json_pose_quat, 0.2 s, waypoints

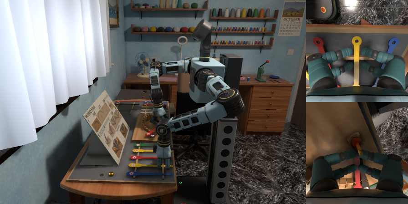R 311 63 42, -13 7 -99, -85 51 14, 1, tips 19 -9 108, 19 9 108, -19 10 108, -19 -9 108. L 297 460 7, 0 0 -100, 0 100 0, 14, tips 19 15 109, 19 -15 109, -19 -15 109, -19 15 109. Base. Camera 320 1376 662, 3 -95 -32, -100 -3 1
{"right": {"position": [0.311, 0.063, 0.042], "rotation": [0.037, 0.493, -0.867, -0.062], "gripper": 0.001, "thumb": [0.019, -0.009, 0.108], "index": [0.019, 0.009, 0.108], "middle": [-0.019, 0.010, 0.108], "ring": [-0.019, -0.009, 0.108]}, "left": {"position": [0.297, 0.460, 0.007], "rotation": [0.000, -0.002, 1.000, -0.001], "gripper": 0.014, "thumb": [0.019, 0.015, 0.109], "index": [0.019, -0.015, 0.109], "middle": [-0.019, -0.015, 0.109], "ring": [-0.019, 0.015, 0.109]}, "base": [0.000, 0.000, 0.000]}

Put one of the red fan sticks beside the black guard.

{"right": {"position": [0.311, 0.063, 0.041], "rotation": [0.036, 0.493, -0.867, -0.063], "gripper": 0.000, "thumb": [0.019, -0.006, 0.107], "index": [0.019, 0.005, 0.105], "middle": [-0.019, 0.006, 0.106], "ring": [-0.019, -0.004, 0.104]}, "left": {"position": [0.296, 0.459, 0.000], "index": [0.019, -0.016, 0.109], "middle": [-0.019, -0.016, 0.109], "ring": [-0.019, 0.016, 0.109]}}
